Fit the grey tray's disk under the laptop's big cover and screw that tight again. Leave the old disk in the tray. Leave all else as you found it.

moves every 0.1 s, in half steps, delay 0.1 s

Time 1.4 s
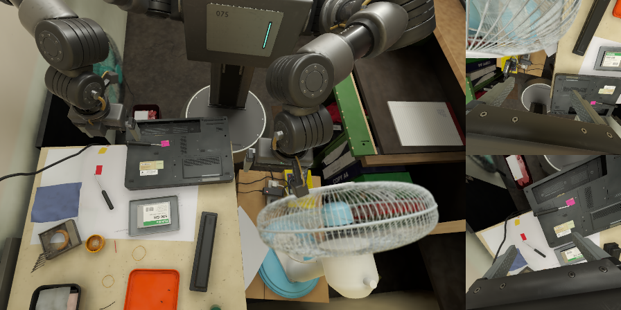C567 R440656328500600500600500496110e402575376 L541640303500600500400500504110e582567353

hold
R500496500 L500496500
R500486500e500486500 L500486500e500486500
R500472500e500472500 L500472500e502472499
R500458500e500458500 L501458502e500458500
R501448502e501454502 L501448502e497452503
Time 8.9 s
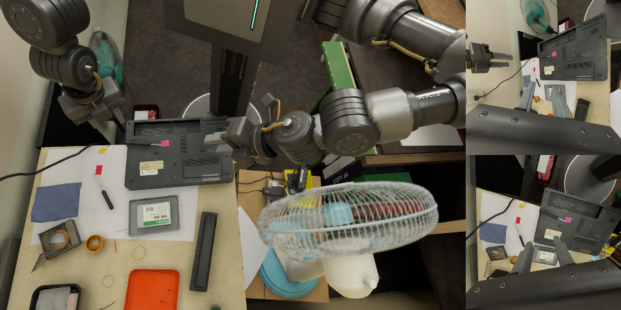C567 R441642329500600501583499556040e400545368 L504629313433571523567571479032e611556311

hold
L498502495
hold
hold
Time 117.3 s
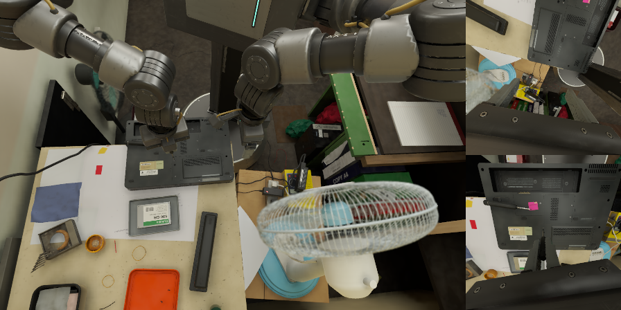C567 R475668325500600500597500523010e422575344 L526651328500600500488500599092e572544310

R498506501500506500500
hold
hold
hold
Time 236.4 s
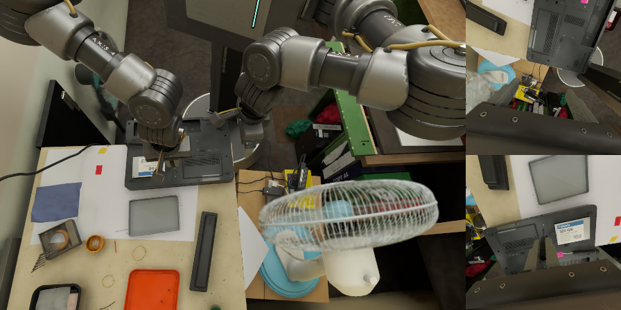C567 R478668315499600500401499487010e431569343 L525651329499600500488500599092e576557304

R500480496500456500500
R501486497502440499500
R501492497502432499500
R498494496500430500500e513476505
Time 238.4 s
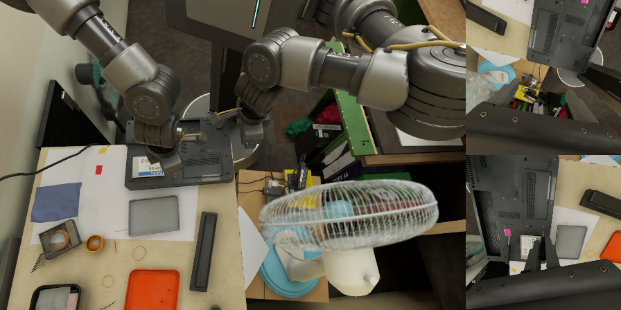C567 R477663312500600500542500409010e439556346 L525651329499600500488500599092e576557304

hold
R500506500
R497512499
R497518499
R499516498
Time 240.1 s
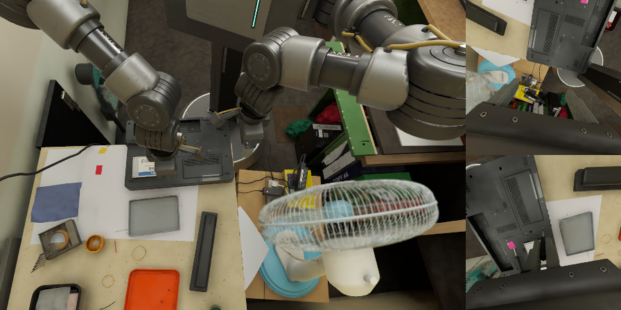C567 R477668312499600500502500400010e437562344 L525651329499600500488500599092e576557304

R501506502502580499500
R500506500501552497500
hold
R500504500500504500500
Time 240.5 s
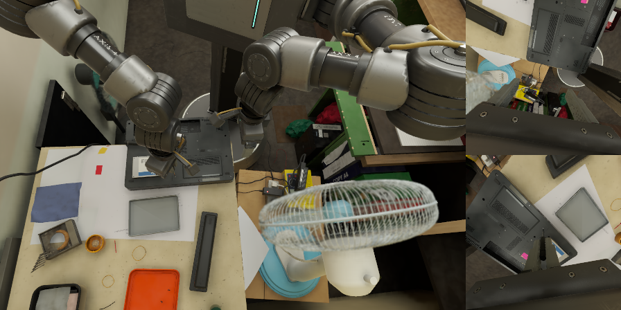C567 R477668312500600500458500409010e434566343 L525651329499600500488500599092e576557304

hold
hold
R499504498499546498500
R497504497499590498500
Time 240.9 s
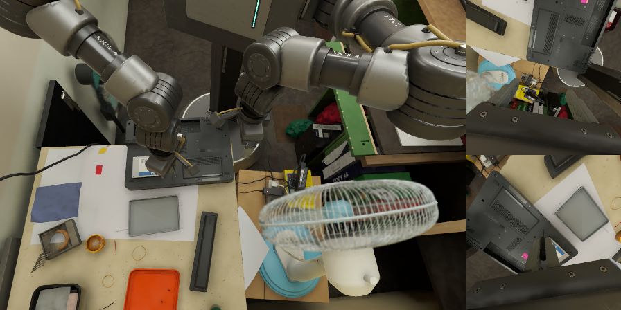C567 R477668312499600500456500410010e434566343 L526651329499600500488500599092e576557304

R497504497499614498500
R498504496500616500500e488524497
R499504498500618500500
R499504498500616500500
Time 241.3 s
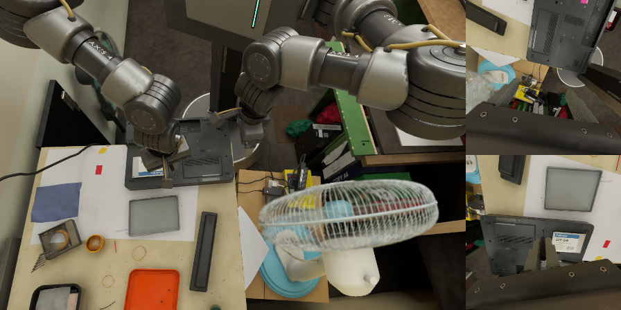C567 R477668312500600501403500477010e431572342 L526651329499600500488500599092e576557304

R499504498498618501500
R499504498498618501500e490522498
R499504498498618501500e496506500
R499504498500616500500e500500500
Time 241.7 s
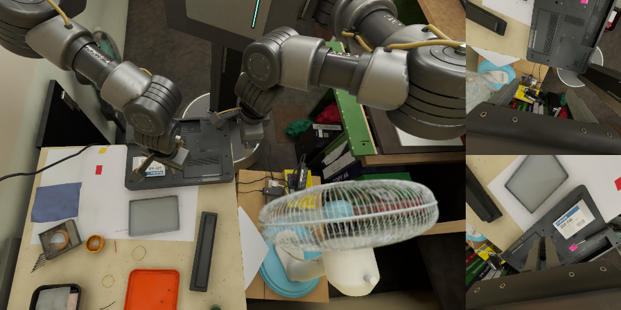C567 R477668312500600500416500555010e429576342 L525651329499600500488500599092e576557304

R499504498500616500500e504494500
R497504499498616501500
R497504499498618501500e500502500
R497504499498618501500
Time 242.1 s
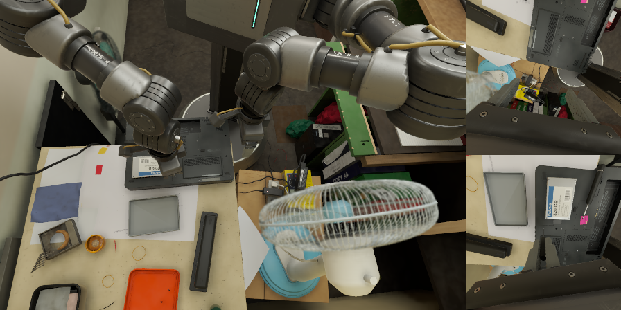C567 R477668312500600500472500596010e429575342 L526651329499600500488500599092e576557304

R499504498500618500500e502500499
R499504498500618500500e502500499
R499504498500616500500e504494500
R500504500498616501500e500502500
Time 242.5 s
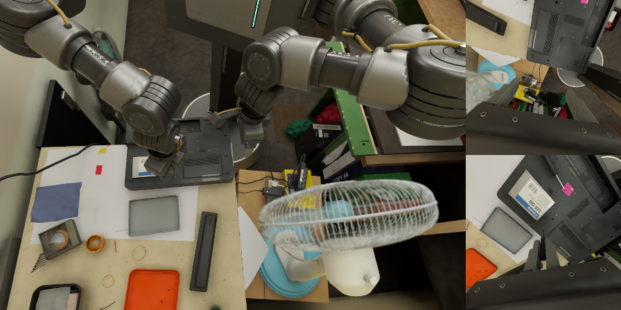C567 R477668312500600501559499581010e429575342 L526651329499600500488500599092e576557304

R500504500498618501500
R500504500498610501500e499510498
R499504498500572500500
hold
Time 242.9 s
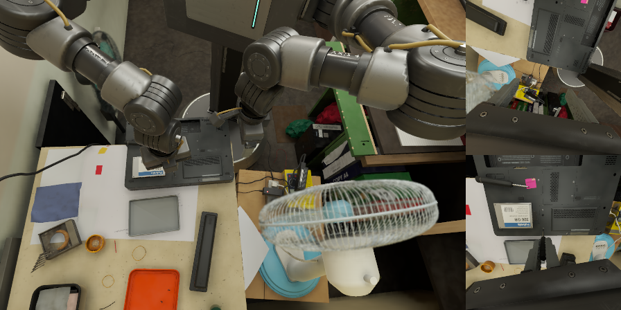C567 R477668312500600500597500523010e429576342 L525651329499600500488500599092e576557304

R499504498500506500500
hold
hold
R500500500
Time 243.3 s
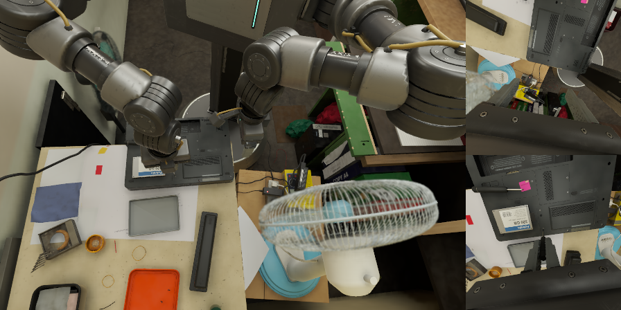C567 R477668312500600501598500520010e429576342 L525651329499600500488500599092e576557304

R500498500500492500500
R500496500500450500500
R500496500500404500500e506474504
R500498500499376498500
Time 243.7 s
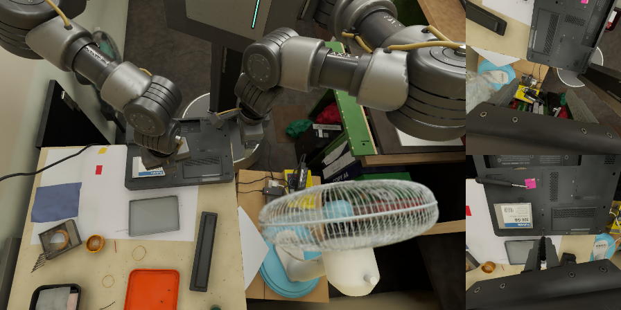C567 R477668312500600500591500541010e429576342 L525651329499600500488499599092e576557304

R498500501500374500500e511470504
R499498498500374500500
R500498500500372500500e518464505
R500500500500372500500
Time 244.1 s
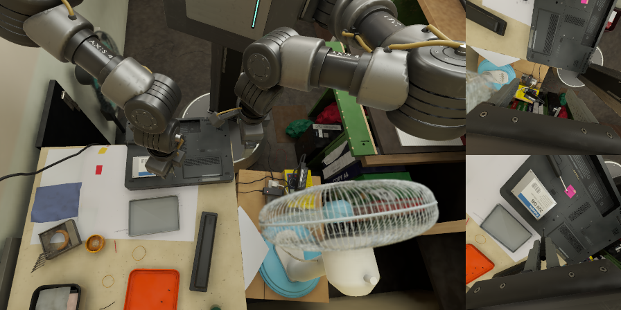C567 R477667312500600500525500597010e432570342 L525651329499600500488500599092e576557304

R500500500500372500500
R500500500500370500500
R499498498500372500500e520468506
R500500500500370500500
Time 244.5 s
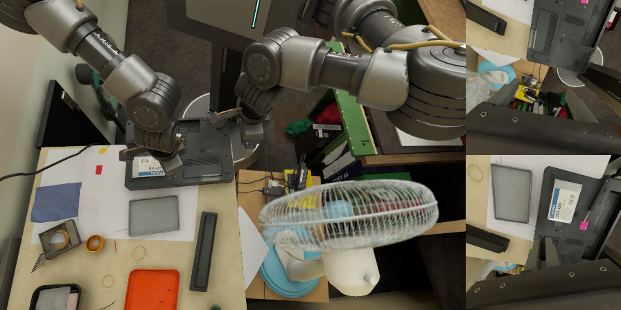C567 R477667312500600500440500580010e435564343 L525651329499600500488500599092e576557304

R500498500500372500500e511484504
R501500502500372500500e498500501
R500500500500372500500
R500500500500372500500e497502499
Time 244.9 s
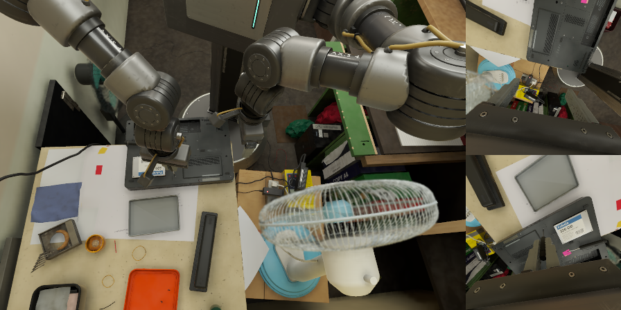C567 R477667312500600500400500503010e438561344 L526651329499600500488500599092e576557304

R500498500500372500500
R501500502502370499500e496504500
R500500500500372500500e498502501
R500502500502370499500e500502500
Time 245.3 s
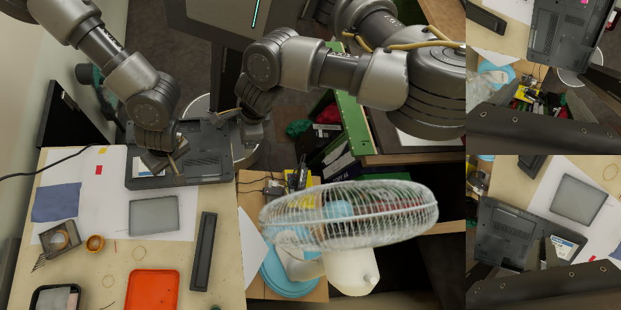C567 R477667312500600500444500417010e438561344 L526651329499600500488500599092e576557304

R500498500500372500500e500500500
R501498502500370500500
R501500502500380500500e497504499
R498504501500422500500
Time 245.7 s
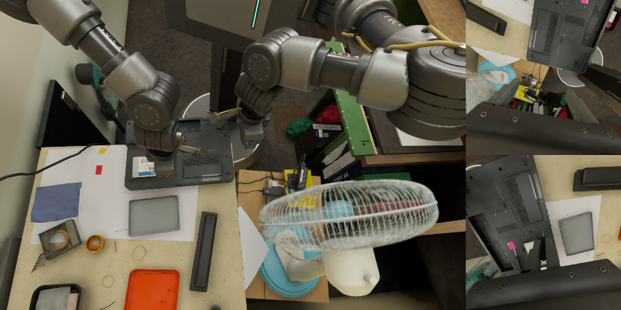C567 R477667312500600500528500404010e438560344 L526651329499600500488500599092e576557304

R498508501502466499500
L500500500
R500506500
hold
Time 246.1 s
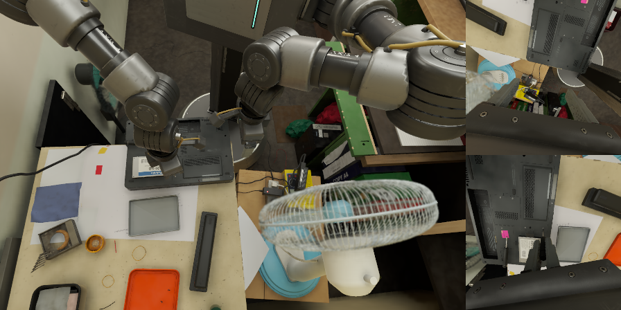C567 R477668312500600500542500409010e438561344 L526651329499600500488500599092e576557304

hold
R500506500500534500500
R500506500500566500500
R499506498500584500500
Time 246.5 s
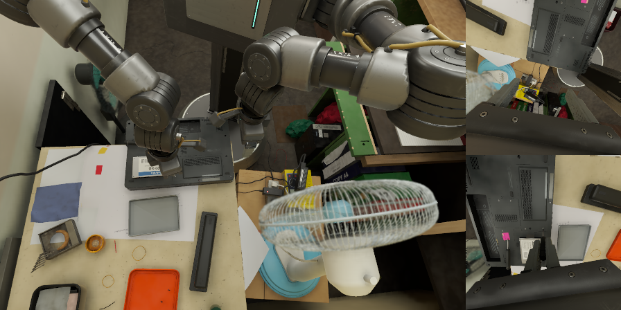C567 R477668312500600500522500403010e437562344 L526651329499600500488500599092e576557304

R499506498500584500500
R499506498500586500500
R500506500500580500500
R498506501500554500500
